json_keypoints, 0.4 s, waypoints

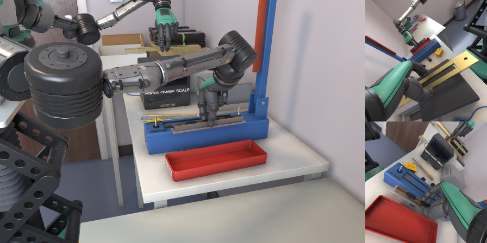R 548 -176 104, 0 0 -100, -2 100 0, 10, tips 15 36 124, 24 60 125, 6 61 124, -10 41 57, -22 41 51. L 513 254 221, 0 0 -100, -1 100 0, 34, tips 16 -24 124, 24 -72 126, 6 -73 125, -11 -43 56, -22 -42 51. Base. Camera 322 -802 406, 22 88 -42, 97 -25 -1
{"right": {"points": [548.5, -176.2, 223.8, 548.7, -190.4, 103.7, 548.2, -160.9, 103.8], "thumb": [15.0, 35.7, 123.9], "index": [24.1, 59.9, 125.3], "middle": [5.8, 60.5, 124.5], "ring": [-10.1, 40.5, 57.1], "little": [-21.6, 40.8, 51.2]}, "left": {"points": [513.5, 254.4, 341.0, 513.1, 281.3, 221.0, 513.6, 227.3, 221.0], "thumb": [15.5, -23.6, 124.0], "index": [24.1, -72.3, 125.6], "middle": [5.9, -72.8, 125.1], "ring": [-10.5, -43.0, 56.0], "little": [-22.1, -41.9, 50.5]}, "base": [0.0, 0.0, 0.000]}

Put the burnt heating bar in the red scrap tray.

{"right": {"points": [551.2, -228.5, 186.9, 551.2, -237.9, 66.9, 550.3, -217.9, 67.0], "thumb": [16.4, 47.9, 120.0], "index": [22.6, 53.0, 123.1], "middle": [5.6, 55.3, 122.3], "ring": [-10.2, 41.5, 56.7], "little": [-21.2, 40.9, 50.9]}, "left": {"points": [513.0, 254.4, 341.3, 512.8, 274.0, 221.3, 513.2, 234.8, 221.3], "thumb": [19.0, -53.5, 113.3], "index": [21.8, -54.1, 120.8], "middle": [5.7, -59.6, 120.6], "ring": [-10.7, -43.3, 55.9], "little": [-21.8, -41.9, 50.4]}, "base": [-0.1, 0.1, 0.000]}
